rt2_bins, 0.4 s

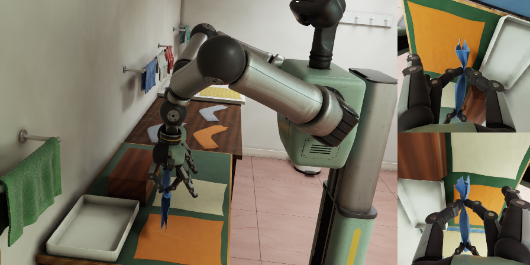R 480 -34 177, 5 1 -100, -100 -7 -5, 0, tips 0 -9 146, 23 77 145, 0 7 148, -23 88 141. L 476 128 177, 5 0 -100, 100 7 5, 0, tips 0 10 144, 23 -87 141, 0 -7 145, -23 -78 145. Base. Camera 403 1212 733, -1 -94 -33, -100 -2 8

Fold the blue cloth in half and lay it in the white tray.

0 147 160 129 130 121 107 255 128 128 128 128 128 128 128 128 128 128 128 128 161 160 129 129 122 107 255 128 128 128 128 128 128 128 128 128 128 128 128 128 128 128
